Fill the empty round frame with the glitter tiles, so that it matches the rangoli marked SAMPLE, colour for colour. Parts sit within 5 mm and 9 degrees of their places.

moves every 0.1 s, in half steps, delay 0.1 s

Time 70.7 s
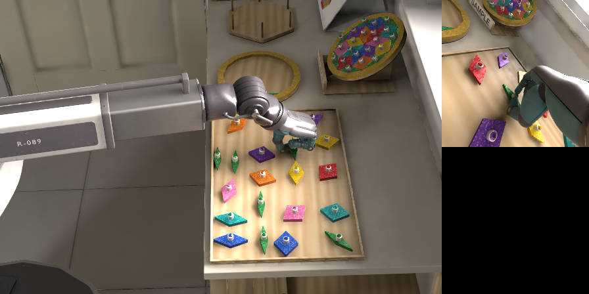C543 R532785554500600500594500535000t518535604i519558604m507534583r491531575l483531566e483733537

R500472500500498500500i500497498r500499496l501500498
R494466506500494500500m500500497r500499496l501500498
R490466516500488500500
R481476532500480500500m500500498r500500496
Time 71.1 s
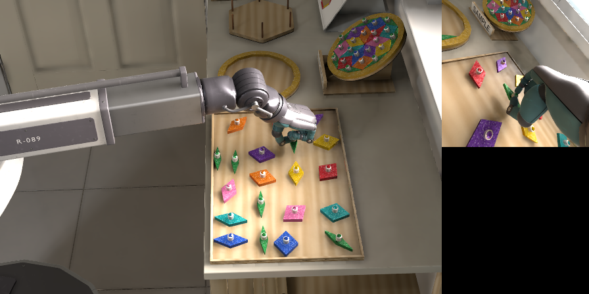C543 R532779555500600499593500538000t518536604i519558604m507533579r491530572l483531563e483729537

R471484551502472500500
R462492567502468500500
R456498579500468500500
R452500585500470502500
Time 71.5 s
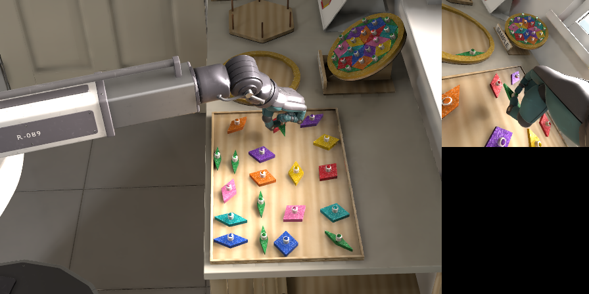C543 R525776567500600500583500556000t518536604i519558604m507533577r492530570l483531562e480726542

R450500587502470502500
R450500587502468500500
R452500585502468500500
R452498585502468502500
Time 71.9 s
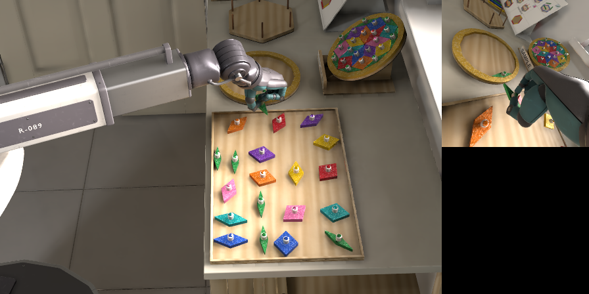C543 R515776586501600499569500573000t518536604i519558604m507533577r492530570l483531562e475726554

R454500583500468502500
R460504573500468500500t499502498
R465508561502470502500
R477510541502476502500
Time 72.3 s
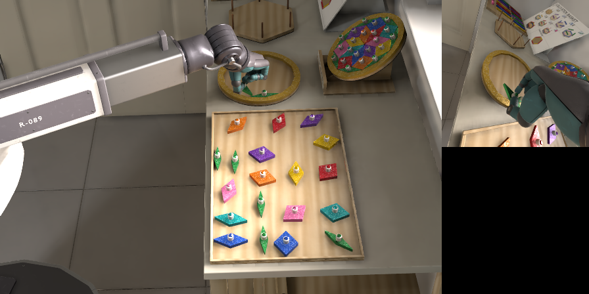C543 R506777603501600499550501587000t518536604i519559604m507533577r492530570l483531562e472726566

R487508524502484500500
R494504510502492500500
hold
hold
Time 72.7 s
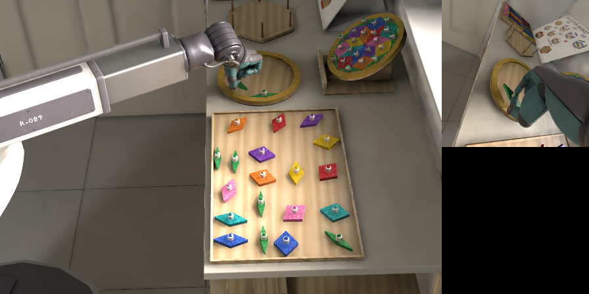C543 R503778608500600500541500591000t518536604i519559604m507533577r492530570l483531562e472728571

hold
R500508498500496502500
R500516496500492502500
R500520496500492500500
R500518498
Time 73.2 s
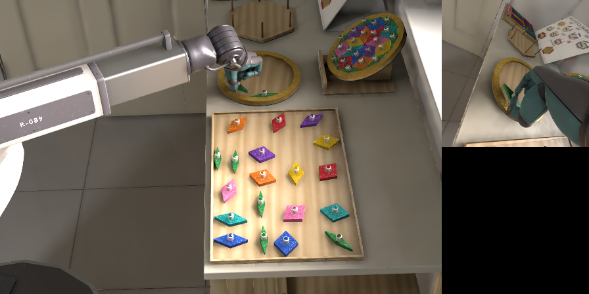C543 R503781608500600500538500593000t518536604i519559604m507533577r492530570l483531562e473729570

R500512498
R500508496
R498506494
R498506496
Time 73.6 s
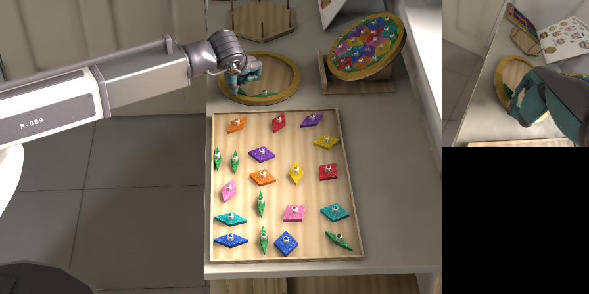C543 R502783607500600500537500593000t518536604i519559604m507533577r492530570l483531562e473732570

hold
hold
hold
R500498496t499500500i501498499r500500499
